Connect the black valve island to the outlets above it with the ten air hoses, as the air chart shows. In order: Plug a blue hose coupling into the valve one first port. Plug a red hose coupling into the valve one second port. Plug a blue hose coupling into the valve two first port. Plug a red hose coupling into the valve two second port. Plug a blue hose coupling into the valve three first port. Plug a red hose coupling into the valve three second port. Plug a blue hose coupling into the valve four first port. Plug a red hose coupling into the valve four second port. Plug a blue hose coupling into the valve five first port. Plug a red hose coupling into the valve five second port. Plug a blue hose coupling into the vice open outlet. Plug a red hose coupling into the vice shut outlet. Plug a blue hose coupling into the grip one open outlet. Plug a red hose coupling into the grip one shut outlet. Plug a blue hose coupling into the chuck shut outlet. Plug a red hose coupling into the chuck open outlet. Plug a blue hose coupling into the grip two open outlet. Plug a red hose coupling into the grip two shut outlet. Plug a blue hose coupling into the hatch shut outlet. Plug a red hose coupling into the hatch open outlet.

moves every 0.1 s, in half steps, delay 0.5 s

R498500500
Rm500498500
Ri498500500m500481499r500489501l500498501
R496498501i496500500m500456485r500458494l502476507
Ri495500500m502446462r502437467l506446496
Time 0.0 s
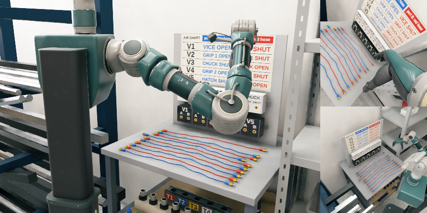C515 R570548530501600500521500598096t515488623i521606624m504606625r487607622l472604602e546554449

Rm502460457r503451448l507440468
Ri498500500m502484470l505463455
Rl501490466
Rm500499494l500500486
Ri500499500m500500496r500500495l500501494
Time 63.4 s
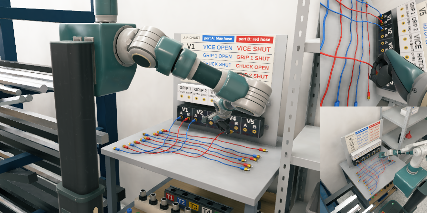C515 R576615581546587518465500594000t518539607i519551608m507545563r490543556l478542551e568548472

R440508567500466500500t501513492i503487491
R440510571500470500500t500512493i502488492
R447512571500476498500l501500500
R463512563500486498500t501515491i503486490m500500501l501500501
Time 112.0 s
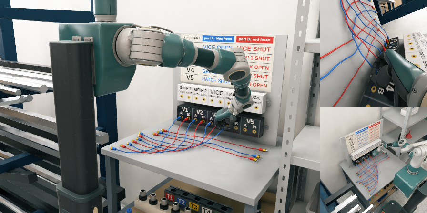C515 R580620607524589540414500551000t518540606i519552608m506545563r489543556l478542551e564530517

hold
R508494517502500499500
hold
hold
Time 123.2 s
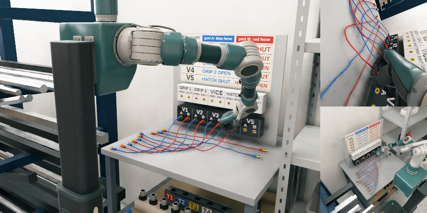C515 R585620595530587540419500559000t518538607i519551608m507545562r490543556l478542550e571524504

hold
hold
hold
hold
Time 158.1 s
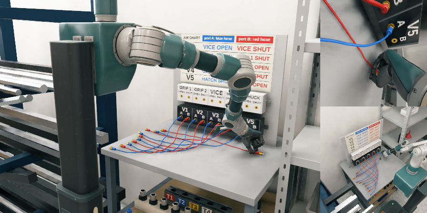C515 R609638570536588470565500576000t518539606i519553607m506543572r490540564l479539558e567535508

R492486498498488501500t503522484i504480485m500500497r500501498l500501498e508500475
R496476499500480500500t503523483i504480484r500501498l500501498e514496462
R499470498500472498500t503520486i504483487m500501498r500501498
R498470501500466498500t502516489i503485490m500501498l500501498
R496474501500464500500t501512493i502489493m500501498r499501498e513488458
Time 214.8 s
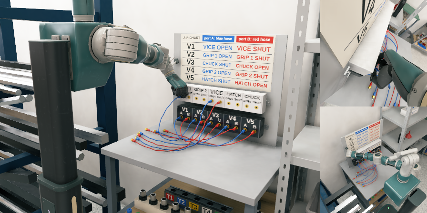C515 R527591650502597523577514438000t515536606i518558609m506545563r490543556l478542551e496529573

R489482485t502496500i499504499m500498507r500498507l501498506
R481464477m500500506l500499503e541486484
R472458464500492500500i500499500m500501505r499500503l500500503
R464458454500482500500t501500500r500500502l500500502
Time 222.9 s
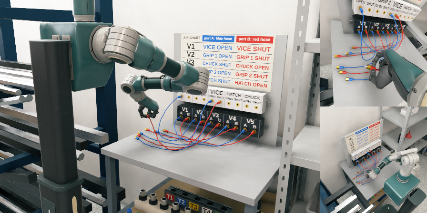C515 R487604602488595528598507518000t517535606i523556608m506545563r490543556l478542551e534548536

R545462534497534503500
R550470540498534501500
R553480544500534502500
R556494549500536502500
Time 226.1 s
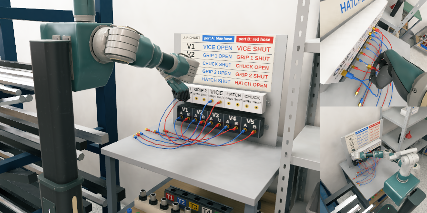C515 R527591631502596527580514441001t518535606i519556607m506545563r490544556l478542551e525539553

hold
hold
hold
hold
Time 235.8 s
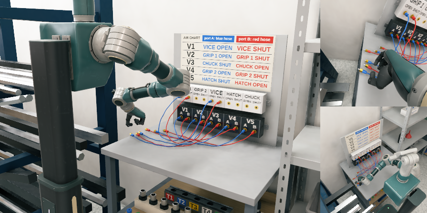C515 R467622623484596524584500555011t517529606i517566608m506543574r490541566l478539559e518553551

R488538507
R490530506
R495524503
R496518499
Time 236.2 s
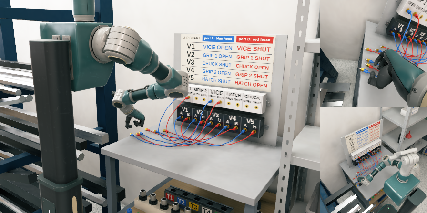C515 R466626624484596524584500554011t517529606i517566608m506543574r490541566l478539559e515555551

R491510496500494500500
R484508490500488500500
R483508487500484502500
R483510485498484501500i500499501
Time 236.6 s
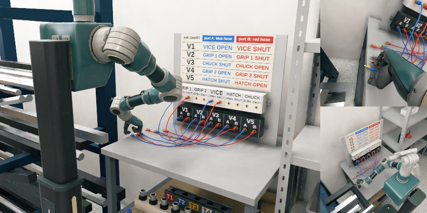C515 R463634626484596524584500554011t517529606i517566608m506543574r490541566l478539559e510559552

R490512491498490501500i500499501
R500512498
R502508500e500496502
R502506500
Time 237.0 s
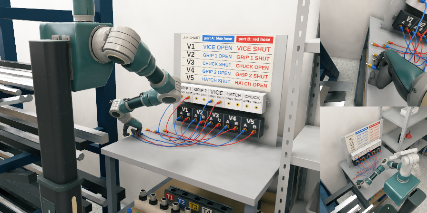C515 R462636626484596525582499557011t517529606i517567607m506543574r490541566l478539559e509560552

Ri500501500
hold
Rt500500501
Ri499502501
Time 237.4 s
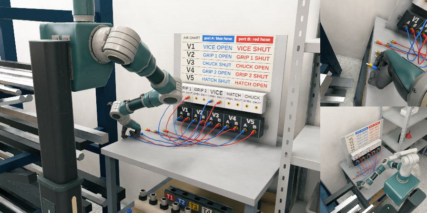C515 R460638624481596522578500563011t517529606i517565608m506543574r490541566l478539559e510561551

Rt501502501i500499501
R504504501t500505501i500496501
R506504501
Ri501495500
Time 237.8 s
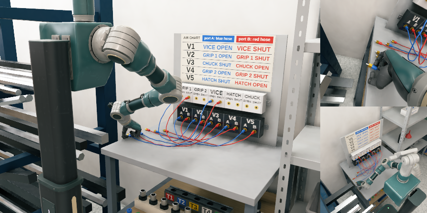C515 R460639624481596523578500563010t517529606i518564607m506543574r490541566l478539559e510560551

Ri501495500
R500504498t500501500i501495500
Rt500499500i499500500
Rt500502498i500497498m500500499r500500499l501500499
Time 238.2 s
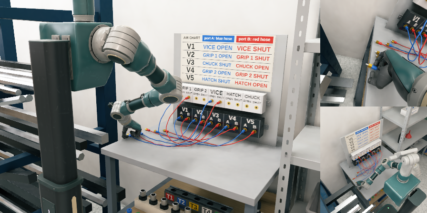C515 R460638624481596522578501563008t518530606i518563608m506543574r490541566l478539559e510560551

Rt500507496i501494496m500500497r500500497l501500497
Rt501510495i502491495
Rt501508496m500500497r500500497l501500497
Rt501509496i502491496m500500497r500500497
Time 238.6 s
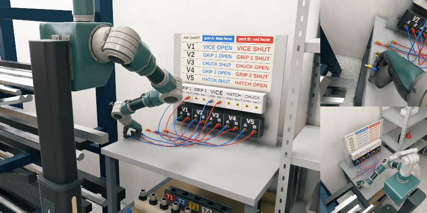C515 R461638625481596522578501563002t518533606i519558608m506543574r490541566l478539559e511560551

Rm500500497r500500497l500500498
Rm500500497r500500497l500500498
Ri500491496m500500497r500500497l500500498
R499500498t501511495i500489495m500500497l500501498
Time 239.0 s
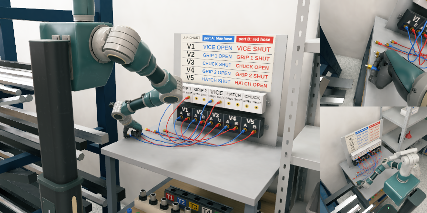C515 R461639625481596522578501563000t518535605i519557606m506544572r490541564l479539557e511560551

R503488497t501512495i500488494m500500497r500501497l500501498
R510470492t501513494i501487494
R519448490500504500500t501509496i499491496m500501498l500501499
R526434488500508500500t503506497i497495498r499501499l500501499e538466495
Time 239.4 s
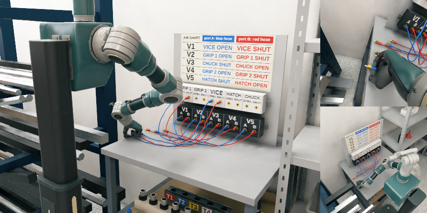C515 R461639625481596522578501563000t518535605i521556607m506544568r490540560l479539554e511560551

R536420487500514500500t503507497i499494497m500501499e545458495
R548412483500520502500t502509496i500493496r499501499e549456488
R559414480497524503500t501510495i501492495r500501499e551458480
R566420478497526503500t502512494i502490494e550460474
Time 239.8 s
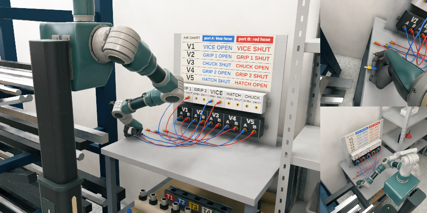C515 R463636624481596522578501563000t517535606i523555607m506544564r490541557l479540552e513558551

R573426473498526501500t502513493i502489493e550464467
R578432470498526501500t502514492i502488492e549466461
R582440469497528503500i501488492e548466457
R585446468497530503500e545466454
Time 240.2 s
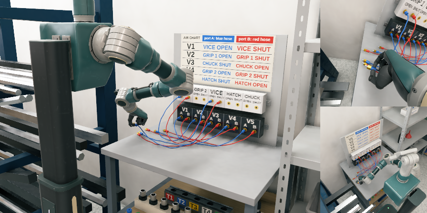C515 R471619621483595524583501555001t518534606i519556608m506545563r490542556l478541551e523550548

R587452465498530501500t503514492e542470449
R590458463498530501500e539474446
R592462462497532503500e538474442
R593468460497532503500t502512494i501490494e534476439
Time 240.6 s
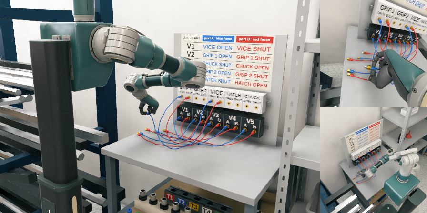C515 R487603615485595526592504538000t518535606i523555608m506545563r490543556l478541551e534542541

R593472460497530503500t502508497i500494497e527478441
R595476460498530501500t502506498i501495498e526478440
R595480460498530501500t501506497
R595484458498530501500i501495497
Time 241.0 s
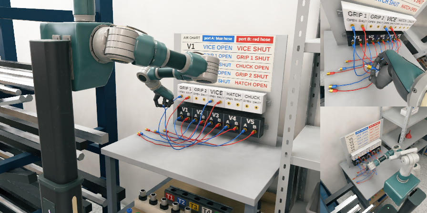C515 R507592607489596528598507516000t518535606i520556607m506545563r490543556l478541551e543536530

R597488459497530503500
R597492459497530503500e510486451
R597496459498530501500e509484457
R597498461498528501500e506490460
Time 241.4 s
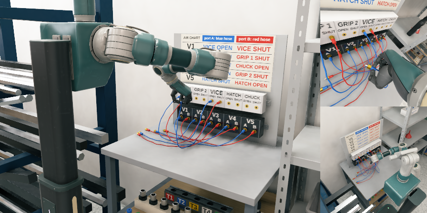C515 R528586598493596528599510493001t519535607i519556608m506545563r490543556l478541551e549531517

R598500463498526501500e504492468
R598504463498526501500e503492472
R598508465500526500500e502496484
R599512468500522500500
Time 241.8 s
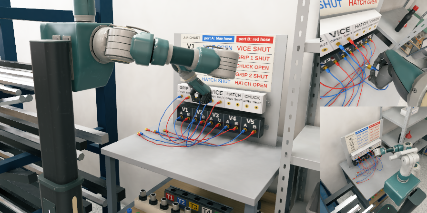C515 R553584588497596527594512468001t519535606i519556608m506545563r490543556l478541551e553527503

R598516473500516500500t500507497i501494497
R589520482498510500500
R573520496t501508496i502492496
R552518505t501510495i502491495
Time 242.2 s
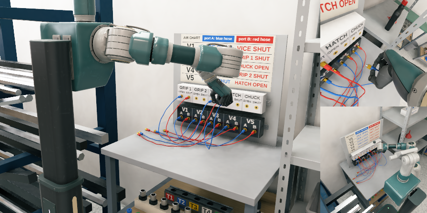C515 R572585581500596526587514452001t519535606i519556608m506545563r490543556l478541551e553526498

R525510506t502511494i502490494
R505502503t501513493i501489493
Rt501511494i500490494
Rt501507497i498493496l500501500
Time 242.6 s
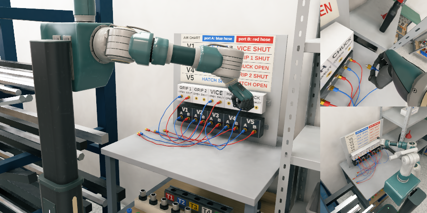C515 R594588575502597526580514441001t519535606i519556608m506545563r490543556l478541551e553526497

Rt502506497i498494497
Ri501495497
hold
hold
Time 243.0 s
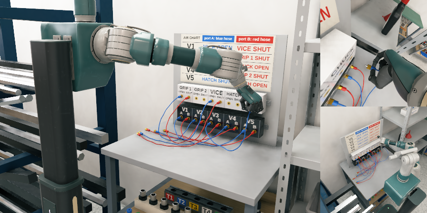C515 R602591576502597525580514441000t519535606i522556608m506545563r490543556l478541551e553528501

hold
hold
hold
R494496500
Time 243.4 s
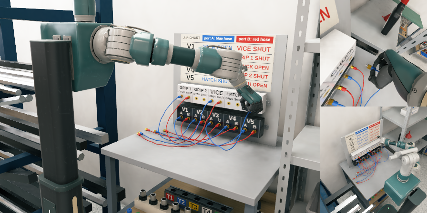C515 R602591576502597525580514441001t519535606i519556608m506545563r490543556l478542551e553528501

hold
hold
hold
R506498510
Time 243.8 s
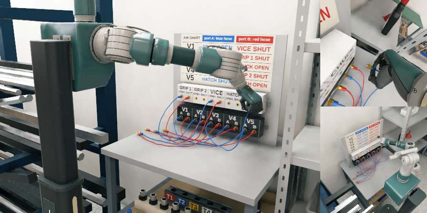C515 R602591576502597525580514441001t519535606i519556608m506545563r490543556l478542551e553528501

R513496520502500499500
R514496526502498499500
R514496526502498499500e496496530
R514496526
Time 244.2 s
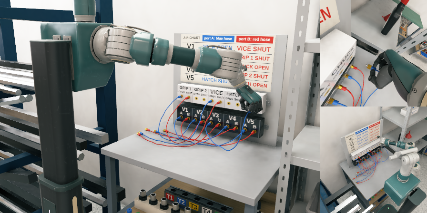C515 R601591576502597525580514441001t519535606i519556608m506545563r490543556l478542551e553528501

R512494524503498497500
R508496517
R504496509500500498500
R502498507
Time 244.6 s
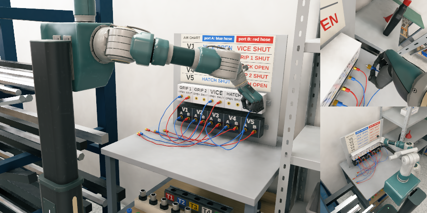C515 R604591580502596526580514442001t519535606i519556608m506545563r490543556l478542551e552528504

R502498507
R502498507
R500496506
R498496508t500506498i501494497
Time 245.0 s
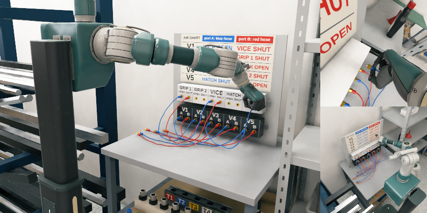C515 R607590585503596528581514443001t519535606i519556608m506545563r490543556l478542551e552528510

R500498508t500507497i501492496
Rt501508496i502491495
Rt502510495i502490494
Rt502511495i502489493
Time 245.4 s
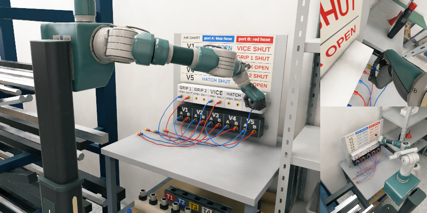C515 R609590587503596528581514443001t519535606i519556608m506545563r490543556l478542551e551528512

Rt503512494i503487492
R497498503t503513494
hold
hold
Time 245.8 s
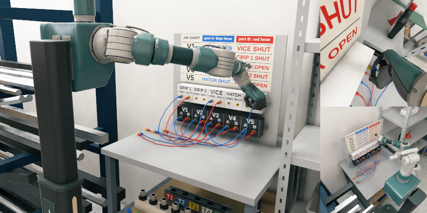C515 R609590587503596528581514442001t517535606i519556608m506545563r490543556l478542551e551528514

hold
R498498508t502515492i503485490
R498498510t503521487i505480485
R499498512i505479484
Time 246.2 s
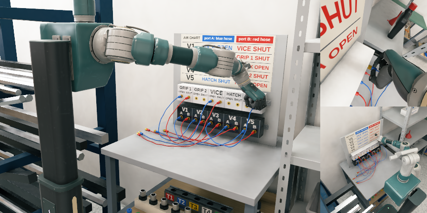C515 R609590587503596528581514442000t518535606i519556608m506545563r490543556l478542551e551528514

R498498514t504522486i505478484
R498496516
R499496518
R501496521
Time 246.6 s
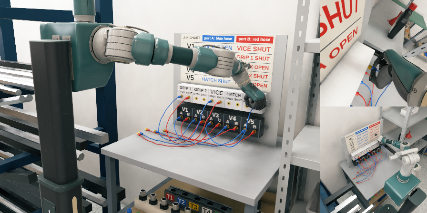C515 R609590587503596528581514442000t518536606i519556608m506545563r490543556l478542551e551528514

R501496521
hold
hold
hold
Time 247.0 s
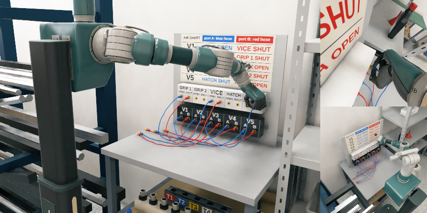C515 R609590588503596527580514442000t517536606i518557608m506545563r490543556l478542551e550528516

R498494516
R493492511
R489490510
R489488510
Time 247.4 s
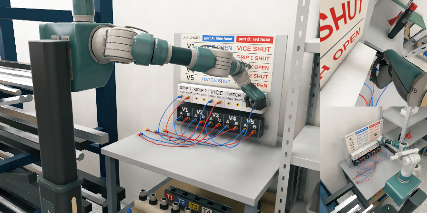C515 R610590588503596527580514442000t516537606i518557608m506545563r490543556l478542551e550528517

R493488513
R494488517
R495488519
R496490522
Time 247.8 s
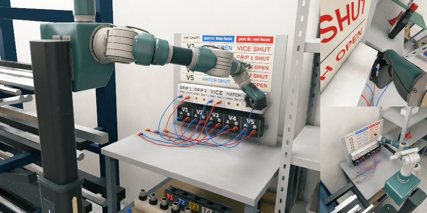C515 R610591589503596527580514442000t516537606i518557609m506545563r490543556l478542551e550528517

R496490522
R498490522
hold
R498488522
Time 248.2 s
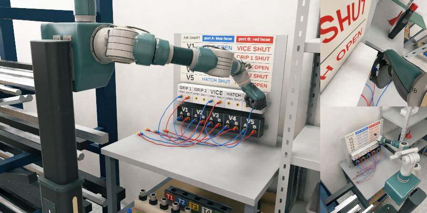C515 R610590589503596527580514442000t516537606i518557609m506545563r490543556l478542551e550528517

hold
hold
R493490519t503511493i503487492
R490490514t500499500i500499500
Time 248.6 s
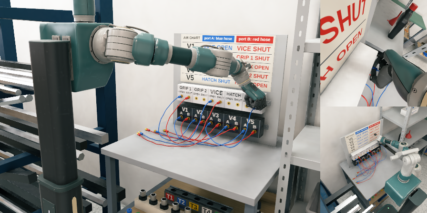C515 R610590589503596527580514441000t516537606i518557609m506545563r490543556l478542551e549528519

R487490511i500501500
R486492507t500498500
R484494500t500497500i501499498
R484496496t500496500i501498498
R487498495t500492502i500503497m500499504r500499504l501498503
R487494495t501494501i500502496m500499506l500499503
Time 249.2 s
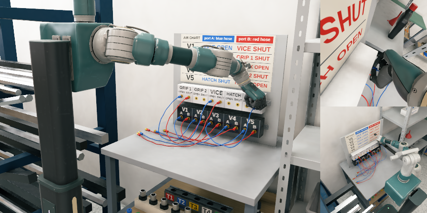C515 R610590590504596527580514442000t516537606i518559610m506545563r490543556l478542551e550528518

R480480491m500500506r500498507l500499503
R472464487t501499499m500500506l501497504
R452454488500498500500i500499500m500500505r500500503l501498504e510478469
R429450494500496500500m500499504r500500502e509476471
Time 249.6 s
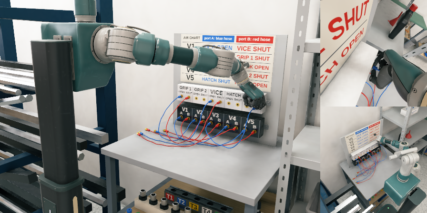C515 R609589590503596528581514442005t516534606i518565611m506545563r490543556l478542551e550528516

R411458502500490500500i500499501r500500502l500500502e507482473
R401468510500482500500m500500501
R396478513500478498500r500500501l500500502
R393486516500476498500r500500501
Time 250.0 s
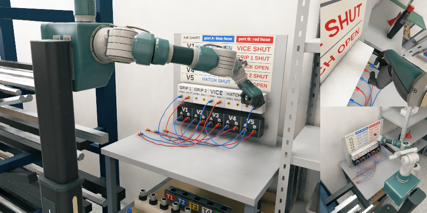C515 R605586588503596528581514443012t517529607i518567607m506544570r490540563l478540555e552527512

R392494518500476498500
R393498522500476498500e498500514
R395502525500474498500
R395504523500472498500
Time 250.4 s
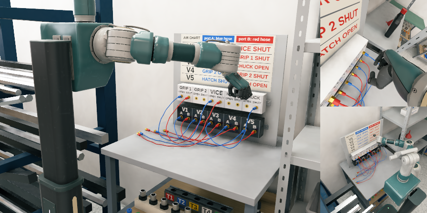C515 R588577588502596529585513449011t517528606i518566608m506543574r490541565l478539558e553523505

R395510523500472498500
R397514525501472496500
R398516528501472496500e490510539
R398520528501472496500e487510544
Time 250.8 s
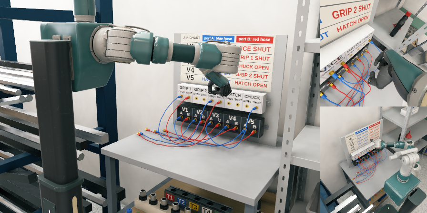C515 R565575592500596529593511465011t517528606i518566608m506543574r490541566l478539560e553523505

R398524528501472496500e484514547
R400528528500472498500
R402530529500472498500
R404532529501474496500
